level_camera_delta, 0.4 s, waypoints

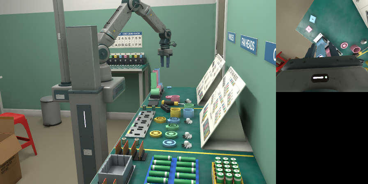R 186 292 1910, -1 100 -1, 60 0 -80, 46. Base. Camera 1285, -1 24 97, 100 4 0

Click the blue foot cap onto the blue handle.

R538632586500555499500
